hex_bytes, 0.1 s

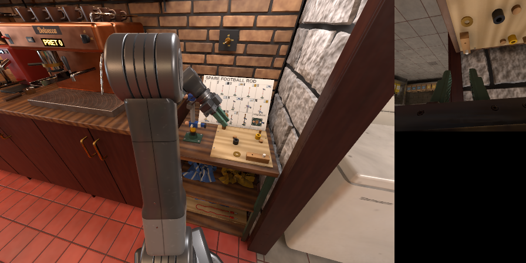R 118 338 540, 66 71 -23, 33 0 94, 29. Base. Camera 530, 0 59 81, 100 0 0

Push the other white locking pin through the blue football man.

7C483393083D7E782EBD3800800800
